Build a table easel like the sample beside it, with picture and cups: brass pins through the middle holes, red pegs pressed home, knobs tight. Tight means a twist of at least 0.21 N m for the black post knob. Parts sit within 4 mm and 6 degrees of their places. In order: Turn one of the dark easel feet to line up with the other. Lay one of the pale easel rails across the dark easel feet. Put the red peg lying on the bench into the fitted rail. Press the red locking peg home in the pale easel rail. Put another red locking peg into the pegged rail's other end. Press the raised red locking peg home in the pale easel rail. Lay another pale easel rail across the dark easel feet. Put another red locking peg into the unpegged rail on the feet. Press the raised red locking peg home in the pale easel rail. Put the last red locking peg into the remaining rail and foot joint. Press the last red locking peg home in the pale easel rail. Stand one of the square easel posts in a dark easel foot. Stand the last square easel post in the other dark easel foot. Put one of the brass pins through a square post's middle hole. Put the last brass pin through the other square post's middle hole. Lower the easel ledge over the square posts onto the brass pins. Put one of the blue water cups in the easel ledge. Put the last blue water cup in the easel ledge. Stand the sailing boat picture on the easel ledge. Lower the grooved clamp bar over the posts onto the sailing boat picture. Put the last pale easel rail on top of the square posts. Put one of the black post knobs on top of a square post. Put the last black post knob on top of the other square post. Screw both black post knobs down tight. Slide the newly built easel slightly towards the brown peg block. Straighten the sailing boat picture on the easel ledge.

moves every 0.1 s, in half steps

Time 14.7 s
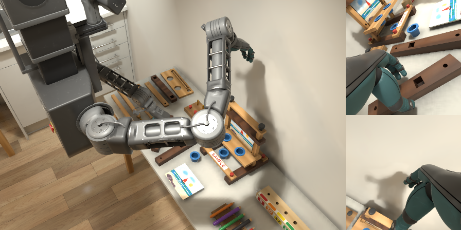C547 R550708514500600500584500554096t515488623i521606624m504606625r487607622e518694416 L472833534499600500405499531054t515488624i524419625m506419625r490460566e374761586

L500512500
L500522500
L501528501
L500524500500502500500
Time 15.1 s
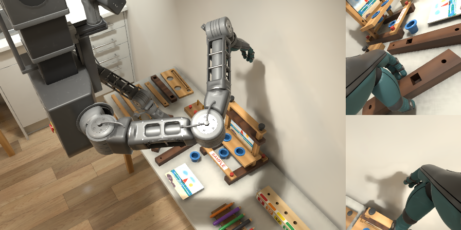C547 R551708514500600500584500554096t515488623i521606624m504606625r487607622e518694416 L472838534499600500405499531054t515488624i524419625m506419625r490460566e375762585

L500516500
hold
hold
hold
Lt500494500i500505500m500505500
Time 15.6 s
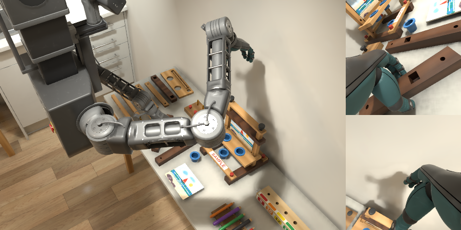C547 R551708514500600500584500554096t515488623i521606624m504606625r487607622e518694416 L472839534499600500405499531054t515488624i524419625m506419625r490460566e375763585

hold
Lt500494500i500505500m500505500
Lt500496500i500505500m500505500
Lt500496500i500505500m500505500
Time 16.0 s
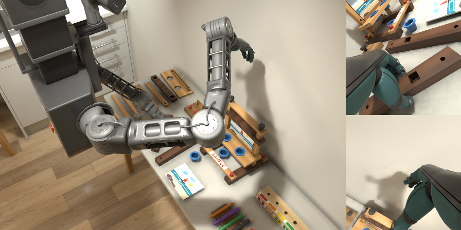C547 R550708514500600500584500554096t515488623i521606624m504606625r487607622e518694416 L472839534499600500405499531040t515481624i524426625m506426625r490460566e375763585

Lt500496500i500505500m500505500
Lt500496500i500504500m500505500
Lt499500500i501500500m501500500
Lt500495499i500502500m500502499
L500502500t501489497i499504499m500504498r500500497
Lt501485497i499507499m499506498
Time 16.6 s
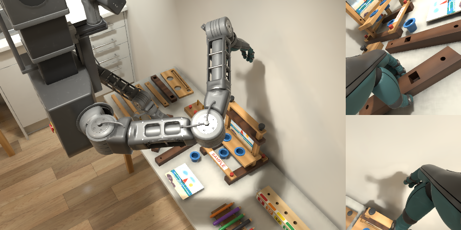C547 R550708514500600500584500554096t515488623i521606624m504606625r487607622e518694416 L472839534499600500405499531034t515478624i524429625m506429625r490460564e375763585

Lr500500497
L500492500500498500500i499507498m500507498r500500497
L500480503500496500500
L500472503500486500500r500500497
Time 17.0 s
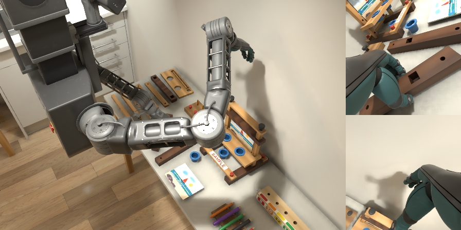C547 R550708514500600500584500554096t515488623i521606624m504606625r487607622e518694416 L472837535499600500404499529033t515478624i523429625m506429625r490460561e374762585

L500474506500474500500r500499497
L497482505500466500500
L498488507500462500500
L499492508500462500500r500499498
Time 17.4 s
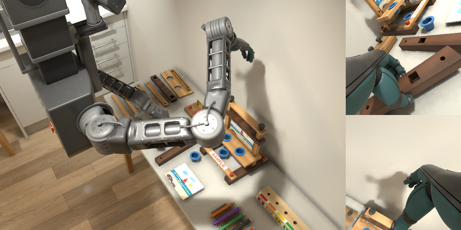C547 R550708514500600500584500554096t515488623i521606624m504606625r487607622e518694416 L471833536499600500400499504033t515478624i523429625m506429625r490459558e370766582

L498494510501462499500e489518478
L497494508501462499500
L498496507500462500500
L498496507500462500500
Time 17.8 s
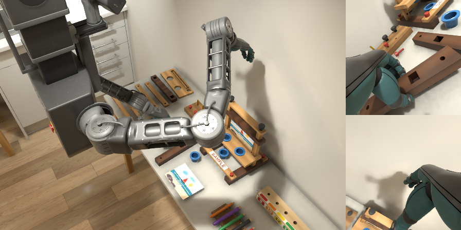C547 R550708514500600500584500554096t515488623i521606624m504606625r487607622e518694416 L471833538499600500403499477033t515478624i523429625m506429625r490458556e368770576

L498496507500462500500
L495496507500462500500t502486497r500499499
L495498507500464500500
L495498507501464501500
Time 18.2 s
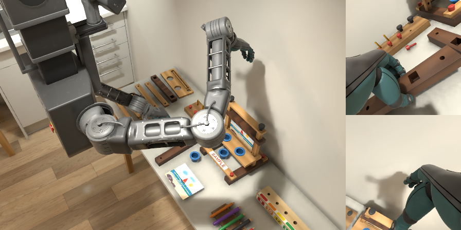C547 R550708514500600500584500554096t515488623i521606624m504606625r487607622e518694416 L470832539500600500413499451033t516478624i523429625m506429625r490457555e367775570

L495498507501462501500
L496498504500462500500e509518471
L494498505501462499500
L494498508503462500500
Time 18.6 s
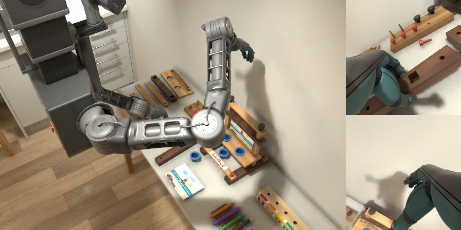C547 R550708514500600500584500554096t515488623i521606624m504606625r487607622e518694416 L469832541500600500430500429033t516478624i523429625m506429625r490457555e369778563

L494500505501462501500
L496500504500462500500
L494498505500462500500
L493498504500464500500
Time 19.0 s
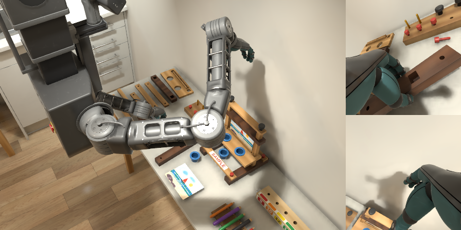C547 R550708514500600500584500554096t515488623i521606624m504606625r487607622e518694416 L468832542500600500452500412033t516478624i523429625m506429625r490457555e371782556

L493500504500464500500e516510473
L494500505500462500500e519508473
L494498505501462501500
L493500504501462501500
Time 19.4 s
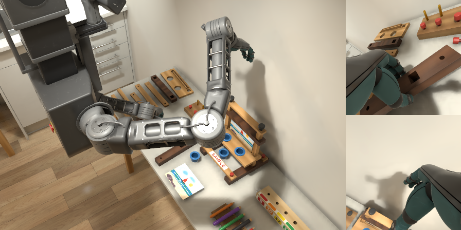C547 R551708514500600500584500554096t515488623i521606624m504606625r487607622e518694416 L466832543499600500478500402033t516478624i523429625m506429625r490457555e374784549

L493500504500462500500
L491500505500462500500t500486497
L493500504500462500500
L491502502500464500500
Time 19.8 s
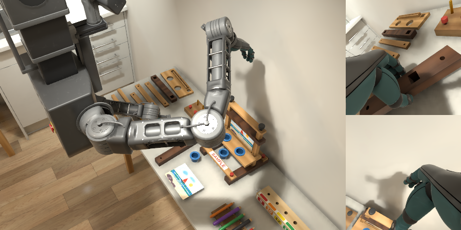C547 R550708514500600500584500554096t515488623i521606624m504606625r487607622e518694416 L465832543500600500506500400033t515478624i523429625m506429625r490457555e378786542

L493500504500464500500
L491500505501462501500e520502477
L490500504501462501500
L490500504500462500500e516502464
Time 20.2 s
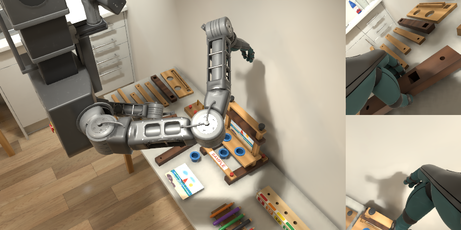C547 R551708514500600500584500554096t515488623i521606624m504606625r487607622e518694416 L463832544499600500533500406033t515478624i523429625m506429625r490457555e381786536

L491502502500462500500e514502440
L491506502500464500500e513500430
L491510502500466500500e514498437
L491514502501474501500
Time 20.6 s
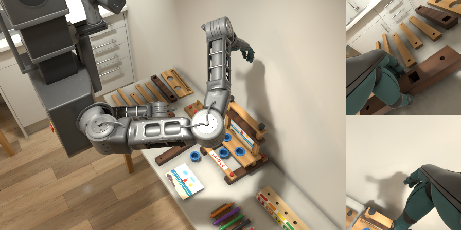C547 R550708514500600500584500554096t515488623i521606624m504606625r487607622e518694416 L461834545500600500556500417033t515478624i523429625m506429625r490457555e384786524

L496516501501486501500
L499514501e501500507
L500508500e499500514
Le499500511
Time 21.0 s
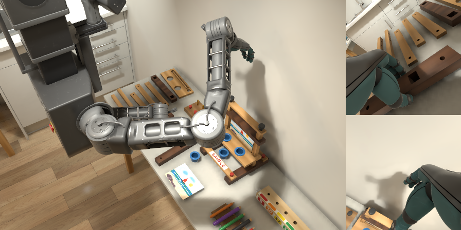C547 R550708514500600500584500554096t515488623i521606624m504606625r487607622e518694416 L460837545499600500559501419033t515478624i523429625m506429625r490457555e385786523

hold
hold
L501500501499500499500
L501506501499502499500
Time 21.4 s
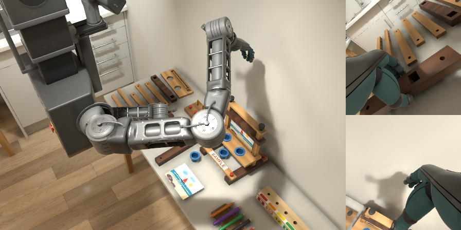C547 R550708514500600500584500554096t515488623i521606624m504606625r487607622e518694416 L460837545500600500559500419033t515478624i523429625m506429625r490457555e385786524

L501510501497504500500e498502513
L501510499497502500500e500502518
L503510500e502500517
Le501498510
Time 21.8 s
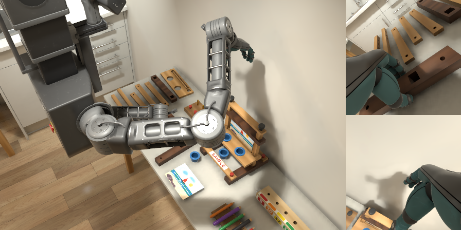C547 R551708514500600500584500554096t515488623i521606624m504606625r487607622e518694416 L461839545500600499558499419033t515478624i523429625m506429625r490457555e385786526

hold
L499500499
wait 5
L499500501t501493499i500503500m500503500
Lt501500500i500501500m500501500
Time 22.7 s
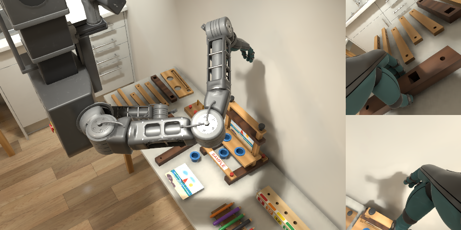C547 R551708514500600500584500554096t515488623i521606624m504606625r487607622e518694416 L461839545500600498558499419034t515478624i524429625m506429625r490457555e385786527

Lt500502500i500498500m500498500
Lt500504500i500496500m500496500
Lt500508500i500491500m500491500r500501503
Li500493500r500502506
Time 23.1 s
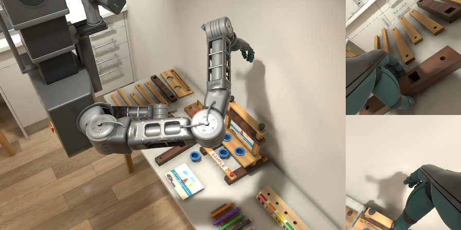C547 R551708514500600500584500554096t515488623i521606624m504606625r487607622e518694416 L461839545500600498558499419047t515485625i524422625m506422625r490458557e385786527

Lt500504500r500503507
Lr500501506
Lr500500504
Lr500500503
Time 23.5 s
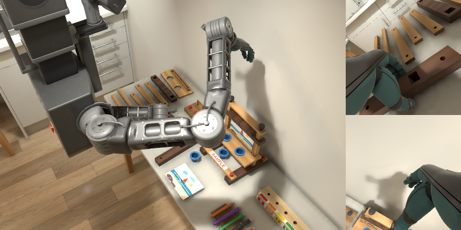C547 R550708514500600500584500554096t515488623i521606624m504606625r487607622e518694416 L460839545500600498558499419052t515487624i524420625m506420625r490459565e385786527

L501494499e501502492
L501482499e498502483
L499470499501506499500e493502483
L497458500504518499500e482502492
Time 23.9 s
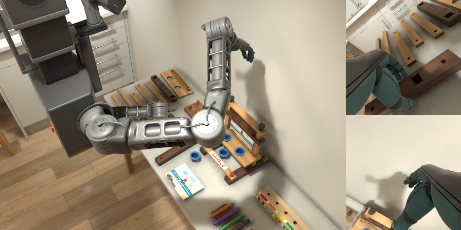C547 R551708514500600500584500554096t515488623i521606624m504606625r487607622e518694416 L461835545500600499556499417052t515487624i524420625m506420625r490460566e384786524

L500460500506528498500e476504506
L500472500509534498500
L500484500510536496500
L499488499510538496500
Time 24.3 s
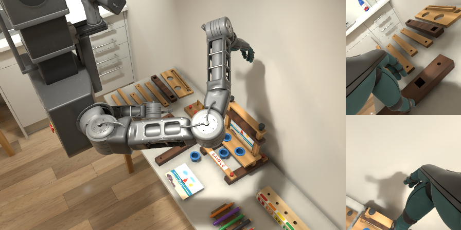C547 R550708514500600500584500554096t515488623i521606624m504606625r487607622e518694416 L461829545503600505533504406052t515487624i524420625m506420625r490460566e378787528

L499490499509538495500
L497488500509538495500
L497488500510538496500
L499488499510538496500
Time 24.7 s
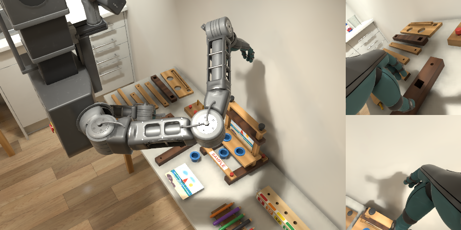C547 R550708514500600500584500554096t515488623i521606624m504606625r487607622e518694416 L460826545508599510506510401052t515487624i524420625m506420625r490460566e370787534

L499490499509538495500e465492545
L499490499509536495500e466490546
L499488501510536496500
L500488500510538496500
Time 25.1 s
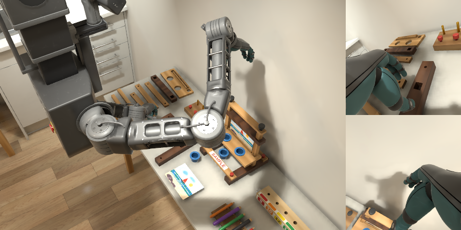C547 R551708514500600500584500554096t515488623i521606624m504606625r487607622e518694416 L460824545514598514479517404052t515487624i524420625m506420625r490460566e363785544

L499488499509538495500
L497488500509538495500
L499488499509538495500
L499488501509538495500
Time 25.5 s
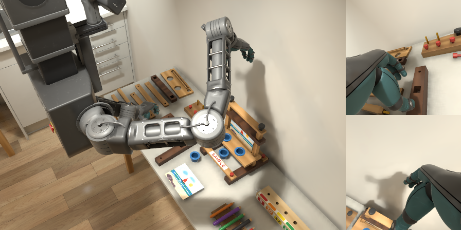C547 R550708514500600500584500554096t515488623i521606624m504606625r487607622e518694416 L460821545522596516454524415052t515487624i524420625m506420625r490460566e356782553

L499488501510538496500e474472555
L499488501510538496500e477468555
L500488500509536495500e477466552
L497488500507536496500
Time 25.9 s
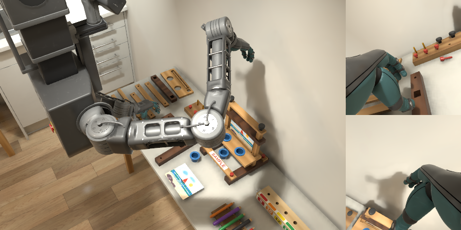C547 R550708514500600500584500554096t515488623i521606624m504606625r487607622e519694416 L460819545529594516434531432052t515487624i524420625m506420625r490460566e351775564

L497488500507538496500
L499488501510538496500
L499488501510538496500
L499488501509538495500
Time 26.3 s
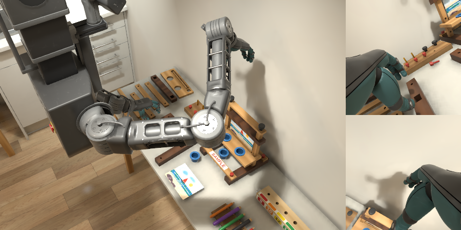C547 R551708514500600500584500554096t515488623i521606624m504606625r487607622e518694416 L460816545535593513419537455052t515487624i524420625m506420625r490460566e347767574

L499488501509536495500
L499490501509534495500
L500492500507530496500
L500494503504520499500
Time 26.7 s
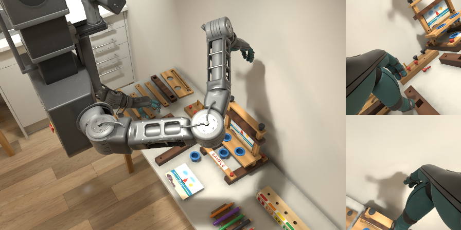C547 R550708514500600500584500554096t515488623i521606624m504606625r487607622e518694416 L460814545540591510412542478052t515487624i524420625m506420625r490460566e344759581

L501496501501512499500
hold
hold
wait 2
R497502503501500501500
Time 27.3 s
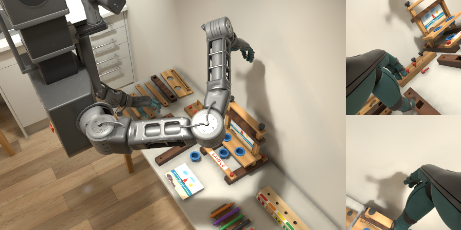C547 R550708514500600500584500554096t515488623i521606624m504606625r487607622e518694416 L460814545541591509411542481052t515487624i524420625m506420625r490460566e343757583

R491506508505498506500
R484512512508496512500
R478516517510496515500
R470518524514496519500
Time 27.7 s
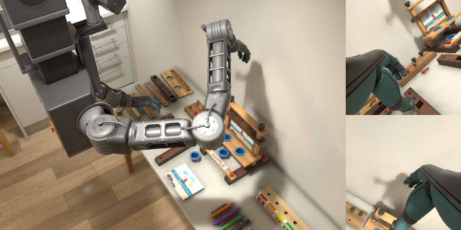C547 R546711517492599506582504556096t515488623i521606624m504606625r487607622e519696416 L460814545541591509411542481052t515487624i524420625m506420625r490460566e343757583

R462520526518496524500
R456518529521496530500
R450518531523496535500
R443514532527496540500
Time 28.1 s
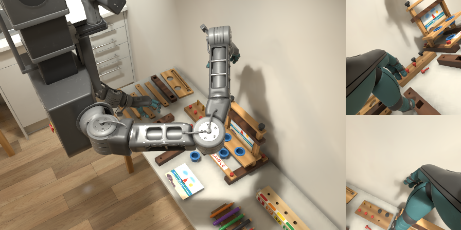C547 R535715524469593521579513560096t515488623i521606624m504606625r487607622e519702415 L460814545541591509411542481052t515487624i524420625m506420625r490460566e343757583

R437510532529496544500
R433502530531498550500
R432492529532500557500
R433482524532502563500
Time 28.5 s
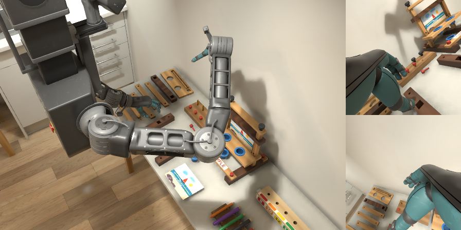C547 R520713531438568539570527566096t515488623i521606624m504606625r487607622e519711413 L460814545541591509411542481052t515487624i524420625m506420625r490460566e344757583

R437472519534502569500
R444462512534504574500
R456450504531508580500
R469442495530510585500
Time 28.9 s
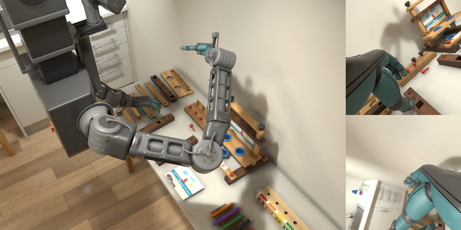C547 R508702534416515552553546572096t515488623i521606624m504606625r487607622e517722410 L460814545541591509411542481052t515487624i524420625m506420625r490460566e343757583

R488436487530510591500e482554471
R507436478528510595500
R529436469524510599500
R549444459522510603500
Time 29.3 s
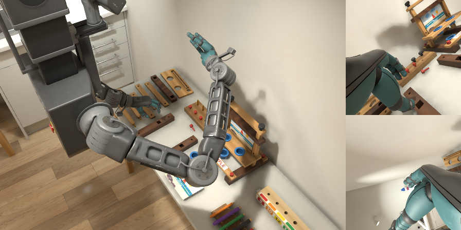C547 R511686529434449555521558579096t515488623i521606624m504606625r487607622e513733404 L460814545541591509411542481052t515487624i524420625m506420625r490460566e343757583

R569456452521510607500e467554463
R585474446520508610500e463552461
R599494439517508613500e461548459
R606518435516506614500e457546458
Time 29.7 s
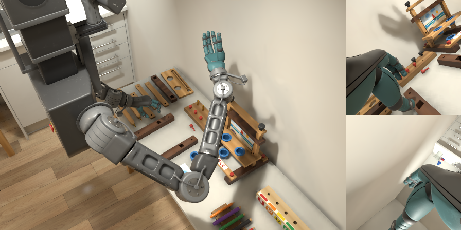C547 R533680517497412548481548586096t515488623i521606624m504606625r487607622e505744396 L460814545541591508411542481052t515487624i524420625m506420625r490460566e343757583

R608542431516506617500e454544458 L499500499
R606564430516506617500e452538455
R596586428514506616500
R585602427515504613500
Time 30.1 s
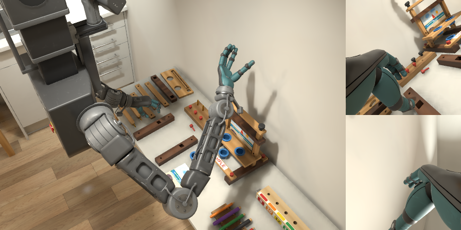C547 R557696501568437539458510590096t515488623i521606624m504606625r487607622e496751386 L460814545541591508411542481052t515487624i524420625m506420625r490460566e343757583

R571614423516506611500
R559618419515510607500e446524460
R545618412514512603500e443524463
R534614403516514596500e438526467
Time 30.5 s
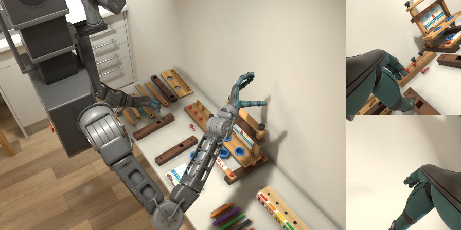C547 R570723483595500530472471591096t515488623i521606624m504606625r487607622e484756377 L460814545541591508411542481052t515487624i524420625m506420625r490460566e343757583

R522606395517516589500e437526471
R509596390516516582500e434524473
R497586388514514573500e433520476
R482576390514514567500e432516478
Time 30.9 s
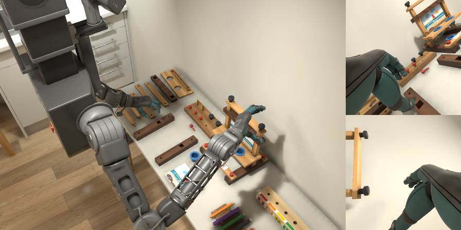C547 R571745460583550523503453588096t515488623i521606624m504606625r487607622e470761370 L460814545541591508411542481052t515487624i524420625m506420625r490460566e343757583

R470566391513512563500e433512476
R460556394512510559500e433506476
R452546398514508555500e435500475
R445534402514506549500
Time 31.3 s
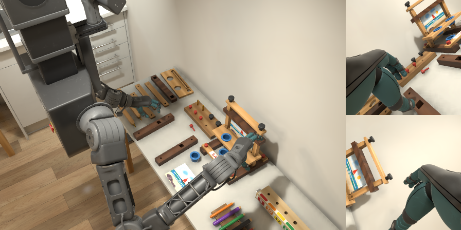C547 R561757438557578526529451582096t515488623i521606624m504606625r487607622e456762365 L460814545541591508411542481052t515487624i524420625m506420625r490460566e343757583

R442522404512504543500
R442512407511504536500e440488478
R443504412508504530500e442486480
R446496415508504525500e444486483
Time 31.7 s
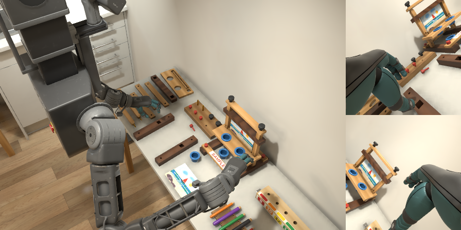C547 R548760419537588531543454578096t515488623i521606624m504606625r487607622e443760361 L460814545541591508411542481052t515487624i524420625m506420625r490460566e343758583

R448490418506504519500e447486488
R451486421505506514500e450486491
R453484426503506513500e454484490
R456484429504504510500e458484492
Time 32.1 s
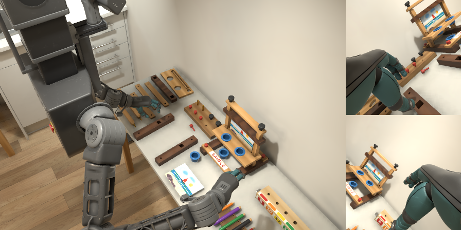C547 R537757402529590533551456574096t515488623i521606624m504606625r487607622e431757359 L460814545541591508411542481052t515487624i524420625m506420625r490460566e343757583

R459482435502502506500e461486495
R460482442502502506500e465486496
R462482451501504504500e468486497
R467482457500504503500e470488497
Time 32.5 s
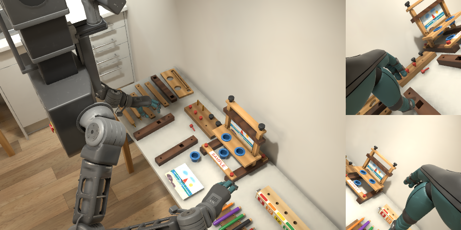C547 R528754390527590534554457572096t515488623i521606624m504606625r487607622e423754358 L460814545541591508411542481052t515487624i524420625m506420625r490460566e343757583

R470484463500502503500e476490497
R475486469e482490497
R480488475e486492499
R484492482e489494499
